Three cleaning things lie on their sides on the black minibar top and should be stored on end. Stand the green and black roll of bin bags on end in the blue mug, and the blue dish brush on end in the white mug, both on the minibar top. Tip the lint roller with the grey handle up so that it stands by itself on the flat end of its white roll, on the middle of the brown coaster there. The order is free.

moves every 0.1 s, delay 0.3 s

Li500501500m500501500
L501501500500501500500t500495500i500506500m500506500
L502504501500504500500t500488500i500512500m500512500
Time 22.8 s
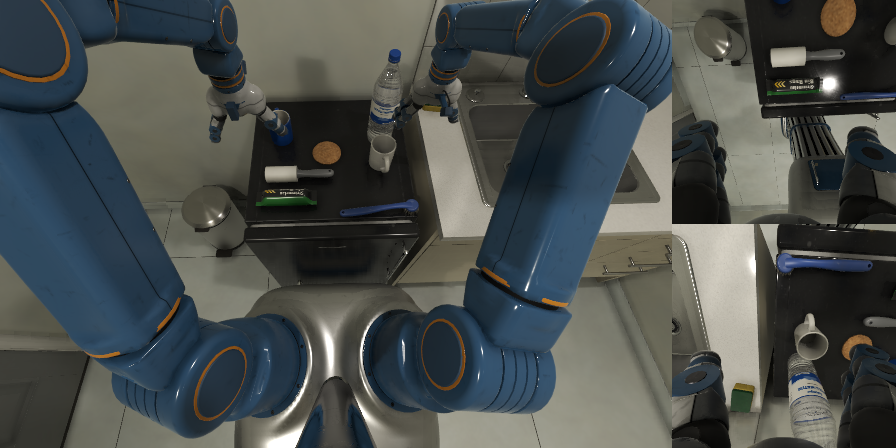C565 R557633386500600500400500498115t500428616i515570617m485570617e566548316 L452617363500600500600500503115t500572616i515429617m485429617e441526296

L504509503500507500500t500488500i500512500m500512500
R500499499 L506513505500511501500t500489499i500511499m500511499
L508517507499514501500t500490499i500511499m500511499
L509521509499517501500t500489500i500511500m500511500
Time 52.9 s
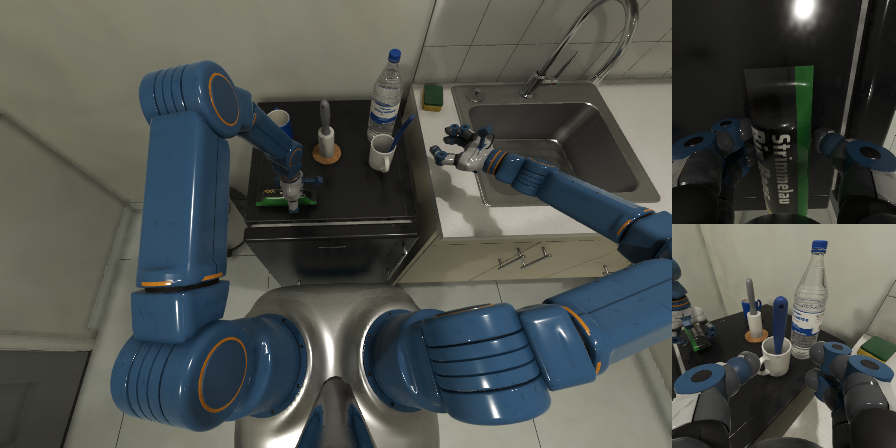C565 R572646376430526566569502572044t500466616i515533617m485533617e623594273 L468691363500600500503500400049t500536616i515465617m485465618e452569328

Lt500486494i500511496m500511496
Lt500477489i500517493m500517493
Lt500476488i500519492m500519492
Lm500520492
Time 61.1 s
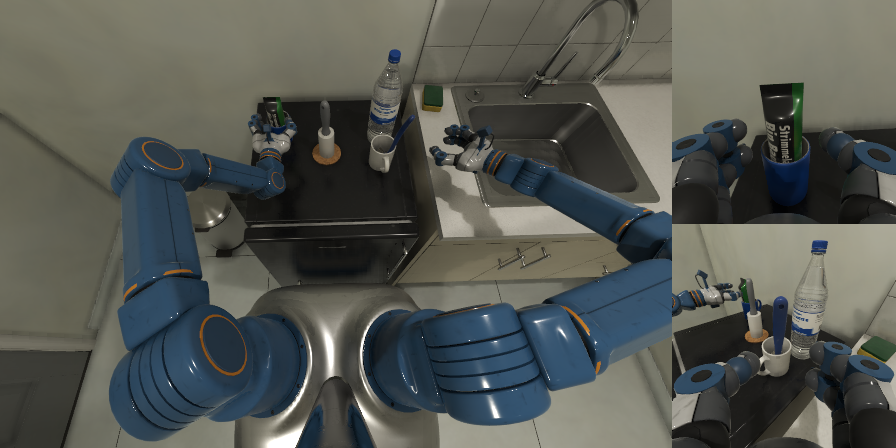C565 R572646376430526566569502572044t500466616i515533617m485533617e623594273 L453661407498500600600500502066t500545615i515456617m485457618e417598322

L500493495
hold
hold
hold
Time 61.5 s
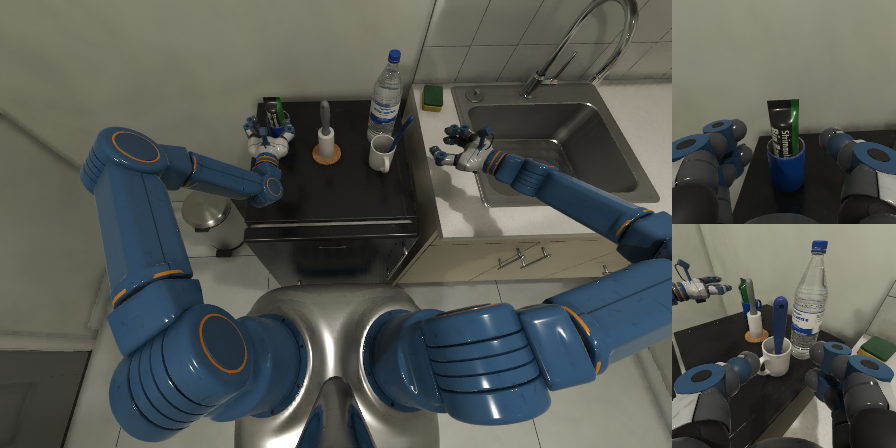C565 R572646376430526566569502572044t500466616i515533617m485533617e623594273 L453654400498499600600500502066t500545616i515456617m485457618e414593321

hold
hold
hold
hold
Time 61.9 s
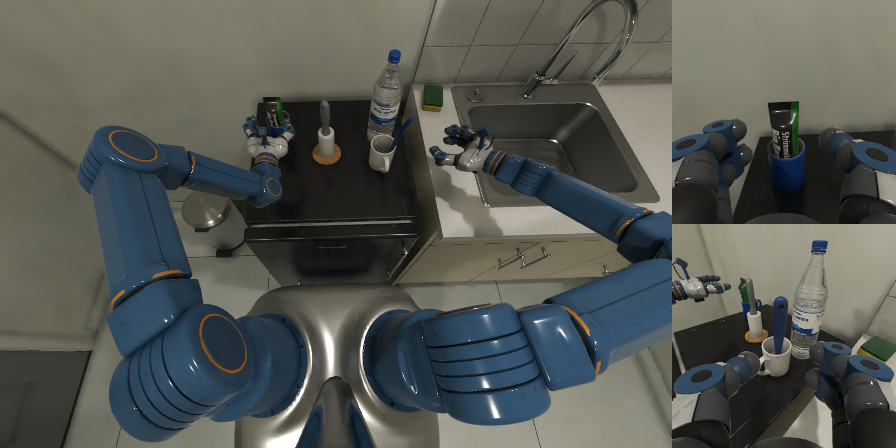C565 R572646376430526566569502572044t500466616i515533617m485533617e623594273 L453654400498499600600500502066t500545616i515456617m485457618e414593321

hold
hold
hold
hold
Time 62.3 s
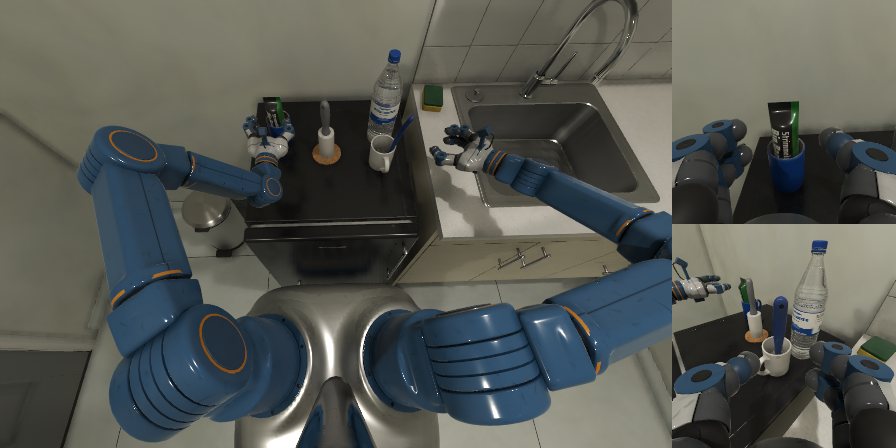C565 R572646376430526566569502572044t500466616i515533617m485533617e623594273 L453654400498499600600500502066t500545616i515456617m485457618e414593321

done
